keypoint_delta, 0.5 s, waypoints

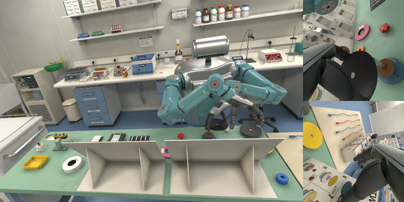R 335 478 630, 2 88 -47, 100 0 4, 96, tips 15 -12 123, 21 106 124, 4 106 125. L 276 596 813, 3 99 -11, 92 2 40, 96, tips 16 14 122, 21 -112 121, 5 -109 123. Base. Camera 715, -6 44 90, 99 14 0

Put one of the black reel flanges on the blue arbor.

R500500500t500500500 L469504538496500488495500518t499490502i499512504m499502500
